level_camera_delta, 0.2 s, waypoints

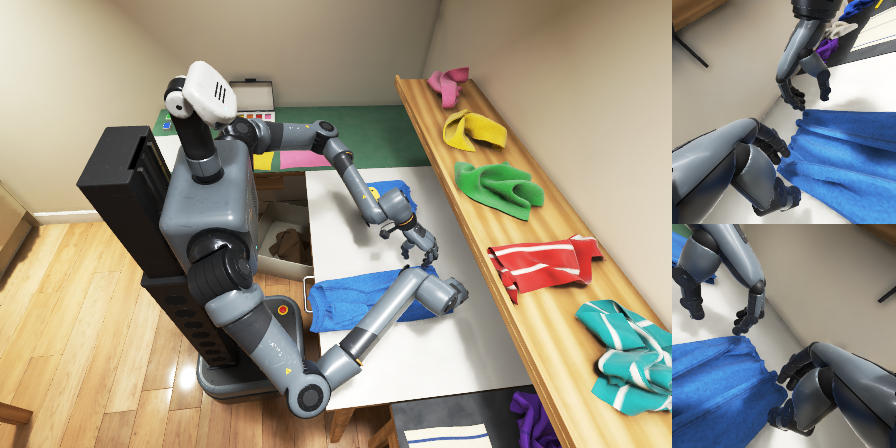R 349 852 429, 4 100 4, 81 -6 59, 34, tips 17 21 124, 26 72 125, 6 72 125, -15 72 121. L 295 847 569, 4 100 -3, -92 5 40, 41, tips 17 -18 123, 26 -75 125, 6 -75 125, -15 -75 121. Base. Camera 1721, 4 77 64, 100 -5 0

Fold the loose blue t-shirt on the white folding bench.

R499501500500500500499t500500500i500500500m500500500r500500500 L517505494500496500501t500500500i500500500m500499500r500500500 B500500500
